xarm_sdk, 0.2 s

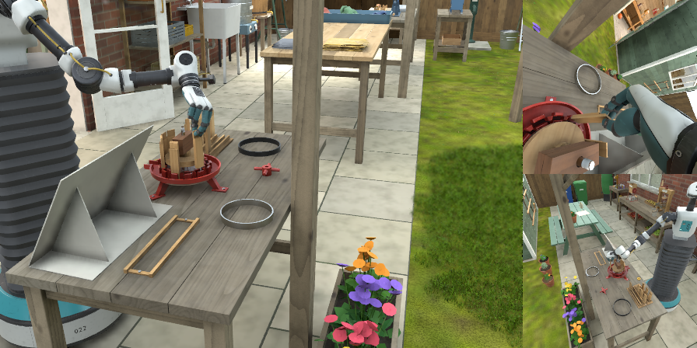R 381 -669 975, -33 -9 -94, 18 -98 3, 2, tips 15 38 125, 24 54 126, 7 55 125, -10 42 57, -22 41 52. Base. Camera -299 -2093 1509, 50 77 -40, 84 -55 -1
arm.set_servo_cartesian([380.8, -668.8, 975.1, 177.9, 19.7, 9.5])
arm.set_gripper_position(17)
arm.move_thumb(15.0, 37.8, 124.5)
arm.move_index(24.4, 53.9, 125.7)
arm.move_middle(6.7, 55.4, 125.3)
arm.move_ring(-9.8, 41.9, 57.4)
arm.move_little(-21.8, 41.1, 52.2)
base.move(0.0, 0.0, 0.0)

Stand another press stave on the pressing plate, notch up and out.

arm.set_servo_cartesian([381.3, -665.0, 974.1, 178.0, 20.3, 8.0])
arm.set_gripper_position(0)
arm.move_thumb(16.6, 46.7, 121.7)
arm.move_index(22.5, 49.6, 124.5)
arm.move_middle(6.1, 52.1, 124.3)
arm.move_ring(-9.9, 41.2, 58.0)
arm.move_little(-21.5, 41.1, 52.2)
